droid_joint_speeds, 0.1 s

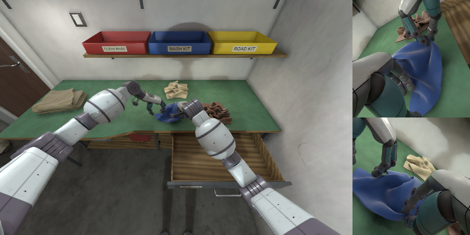R joints 44 17 -33 109 7 -79 30, 721 -36 863, 13 3 -99, 98 14 13, 0, tips 24 51 151, 37 67 155, 6 67 152. L joints 70 37 -53 81 82 -63 -42, 780 139 847, 1 -3 -100, -35 94 -3, 47, tips 21 -25 153, 30 -91 155, 6 -92 155. Torso joints 499. Base. Head 0 49. Camera 182 0 1464, 66 0 -75, 0 -100 0

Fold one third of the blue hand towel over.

[0.00, 0.00, 0.00, -0.01, 0.00, 0.01, 0.00, 1.00, 0.000, 0.000, 0.000, 0.000, 0.000, 0.000, 0.000, 0.000, 0.000, 0.00, -0.03, 0.00, -0.07, 0.06, -0.04, -0.14, 0.61, 0.000, 0.000, 0.000, 0.000, 0.000, 0.000, 0.000, 0.000, 0.000, 0.000, 0.000, 0.000, 0.00, 0.00, 0.00]
